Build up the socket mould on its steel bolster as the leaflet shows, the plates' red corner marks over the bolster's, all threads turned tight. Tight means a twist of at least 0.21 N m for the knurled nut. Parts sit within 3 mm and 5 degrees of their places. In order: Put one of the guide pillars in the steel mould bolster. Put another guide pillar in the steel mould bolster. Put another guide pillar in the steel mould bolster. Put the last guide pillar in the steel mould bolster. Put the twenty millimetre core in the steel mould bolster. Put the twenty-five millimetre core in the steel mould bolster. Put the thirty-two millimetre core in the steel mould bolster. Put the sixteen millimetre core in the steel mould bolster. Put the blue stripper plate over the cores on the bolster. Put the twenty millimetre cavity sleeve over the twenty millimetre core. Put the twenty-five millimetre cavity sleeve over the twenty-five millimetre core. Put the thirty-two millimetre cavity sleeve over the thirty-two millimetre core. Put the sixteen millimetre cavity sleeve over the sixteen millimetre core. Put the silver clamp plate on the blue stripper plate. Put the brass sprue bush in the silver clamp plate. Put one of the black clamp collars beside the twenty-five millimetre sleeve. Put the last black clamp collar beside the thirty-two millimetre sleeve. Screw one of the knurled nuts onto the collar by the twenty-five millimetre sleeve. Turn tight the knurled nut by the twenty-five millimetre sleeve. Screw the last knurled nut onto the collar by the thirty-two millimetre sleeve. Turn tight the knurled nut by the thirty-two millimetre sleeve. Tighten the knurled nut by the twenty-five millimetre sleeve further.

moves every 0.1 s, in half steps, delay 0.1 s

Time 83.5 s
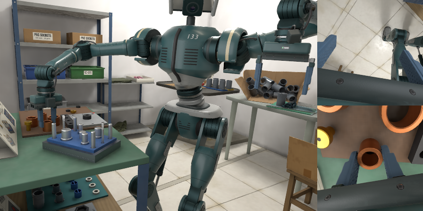C513 R390582486500600499566501575038e407506557 L587524415501600500417500555110e645467463

R502442498e499474510
R511416487e498472506
R527410477e498470492
R544418462
R557432449
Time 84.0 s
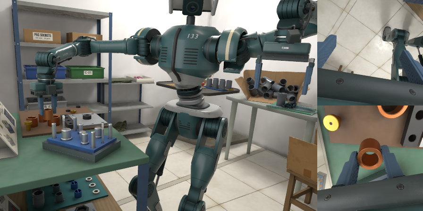C513 R393566484500600499566501575038e407500557 L587524416501600500417500555110e645467463

R567450440
R573462434
R576474432
R578482432
R578490432
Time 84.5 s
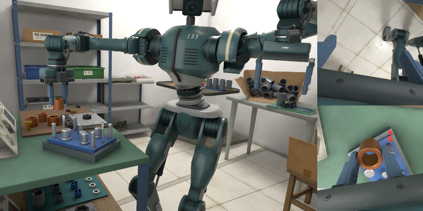C513 R412553468499600500566501575038e408496543 L587524415501600500417500555110e645467463

R578496430e524494425
R578506430e530498420
R576514432e534504424
R571526438e536510428
R561534445
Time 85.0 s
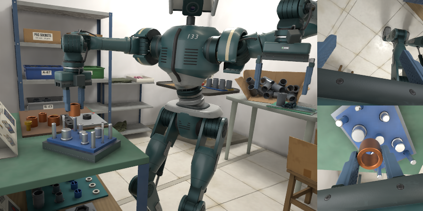C513 R433553448500600500566500575038e415496521 L587524415501600500417500555110e645467463

R540538464
R521534483
R508522494
R502512500
hold
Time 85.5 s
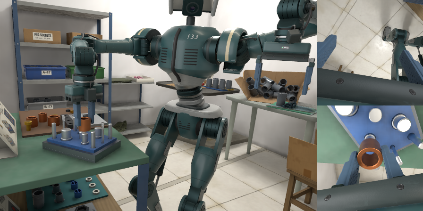C513 R443562440500600500566500575038e421500511 L587524415501600500417500555110e645467463

R498500500
hold
hold
R502508500500498500500
R502518500
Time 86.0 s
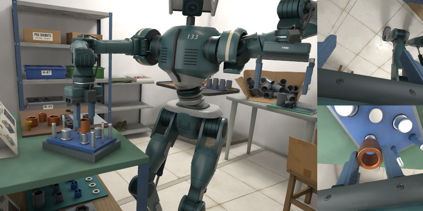C513 R443563440500600500566500575038e421500511 L587524415501600500417500555110e645467463

R500528500
R500534502
R500534502
R500528500
R500520500
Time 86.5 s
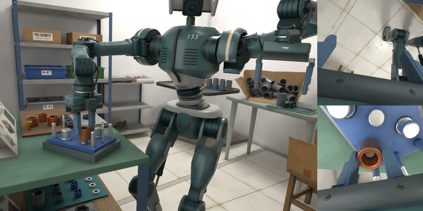C513 R443571440500600500565500576038e422504511 L587524415501600500417500555110e645467463

R500514500
R500508500
hold
hold
R500502500500500500510
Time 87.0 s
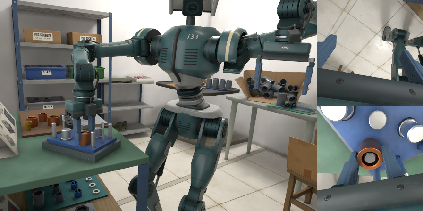C513 R443574440500600500565501576038e422506511 L587524415501600500417500555110e645467463

R500502500500500500508
R500502500
hold
R500486500
R500462500
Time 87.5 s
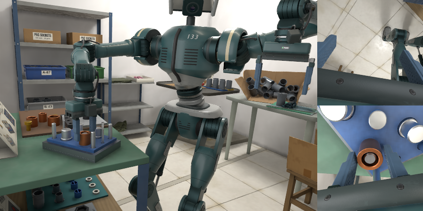C513 R443574440500600500565500576046e422506511 L587524415501600500417500555110e645467463

R485446513
R458446532
R435460550500500500510
R421474560
R415486565
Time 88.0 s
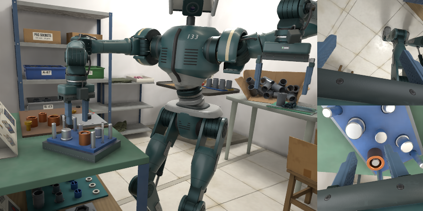C513 R432562448499600499565501576052e416500519 L587524415501600501417500555110e645467463

R415492567
R415498567
R413502567
R413506567
R413508567
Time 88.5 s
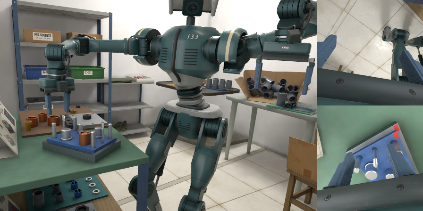C513 R409561466500600499565501576056e408499540 L587524415501600501417500555110e645467463

R413510567e493498558
R415512565e495494548
R413516565
R413518565
R417522562500502500500
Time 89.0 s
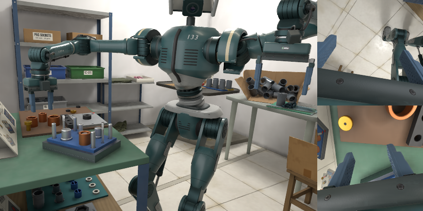C513 R385565485500600499565501576056e407499555 L587524415501600501417500555110e645468463

R423528560
R439532549
R464534530
R483528513
hold
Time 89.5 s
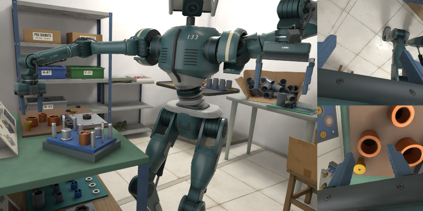C513 R369573497500600499566501575056e407502561 L587524415501600500417500555110e645468463

R500502500
hold
hold
R500516500
R500534500
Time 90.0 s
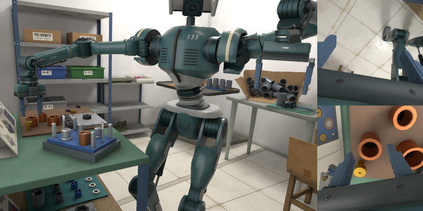C513 R369574497500600499566501575056e407503560 L587524415501600500417500555110e645468463

R500538498
R500530500500500500460
R500516500500500500460
R502506500500500500460
R500502498500498500460
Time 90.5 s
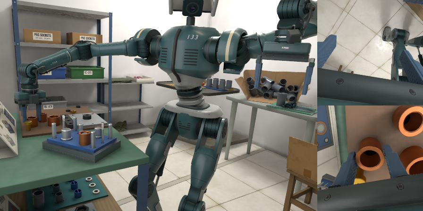C513 R369581497500600499566501575044e407505558 L587524415501600500417500555110e645468463

R500502500500498500490
R500502500500500500490
R500502500500500500490
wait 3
R504474498
R512444493500498500500
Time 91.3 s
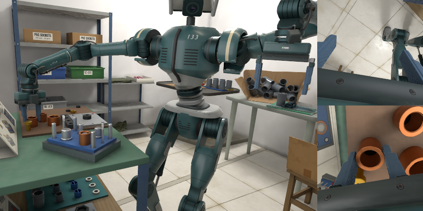C513 R369581497500600499565501576043e407506558 L587524415501600500417500555110e645468463

R533424482500490500500
R555422473500482500500
R572434464500478500500e498470502
R582448458500476500500e500480494
R588462455500474500500e499490486
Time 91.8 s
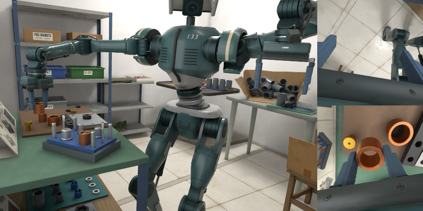C513 R382563490499600499554501584043e407499561 L587524415501600500417500555110e645467463

R592472455500474498500e499492478
R594476453500474498500e498490468
R594482453500472500500
R594486451500472500500
R594490453500472500500
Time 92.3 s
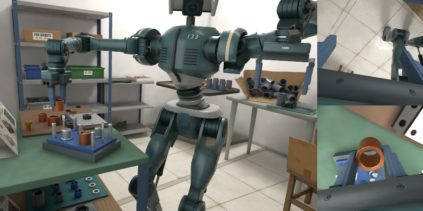C513 R408556478499600499530501595043e407497554 L587524415501600501417500555110e645467463

R596494453500472500500
R594498453500472498500
R594502453500472498500
R594506453500474500500e518498429
R590512455500474500500e522502431
